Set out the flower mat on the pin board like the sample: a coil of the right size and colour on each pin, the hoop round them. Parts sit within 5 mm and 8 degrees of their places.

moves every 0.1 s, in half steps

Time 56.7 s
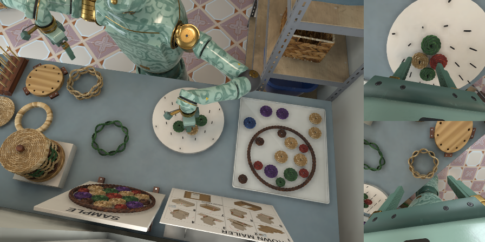C566 R378719425501600500424500565110e328689472 L508768363500600500488500599062e568731394

L609494483500506500500
L611498484500506498500
L611500484500506498500
L611500484500506500507
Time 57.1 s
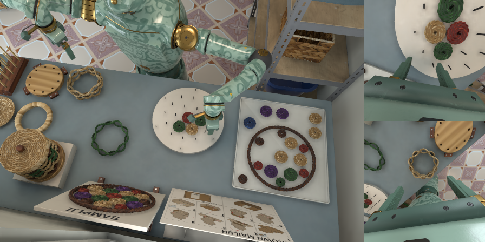C566 R378719425501600500424500565110e328689472 L531768360500600500493500600062e578720411

L609498483500506500500
L612498482498506498500e514474546
L612500482498506498500e511486538
L609500483500508500500
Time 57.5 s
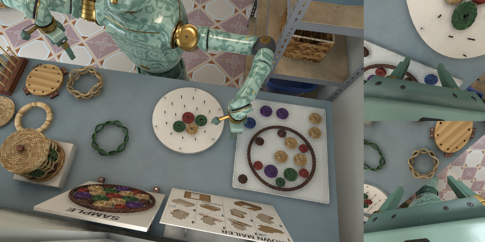C566 R378719425501600500424500565110e328689472 L554768356500600500497500600069e582713422

L609500483500508500500
L609500483500506498500
L609500483500506498500
L607500483500506500500
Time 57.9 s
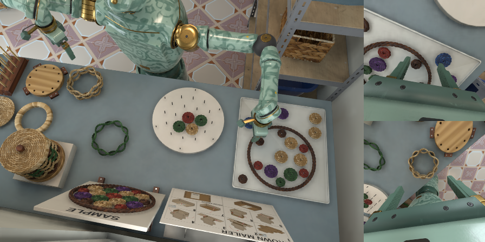C566 R378719425501600500424500565110e328689472 L578768352500600501502499600069e582713424

L608500481498506500500
L608500481498506498500
L600500482500506498500
L589500484500506498500
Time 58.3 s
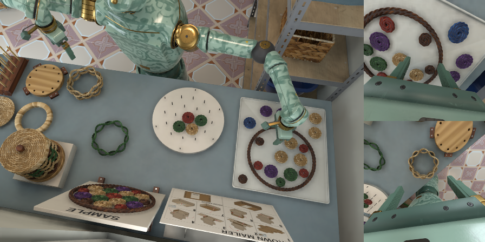C566 R378719425500600500424500565110e328689472 L600767348499600500506500600069e581716419

L573502486
L552502491
L527500494500502498500
hold
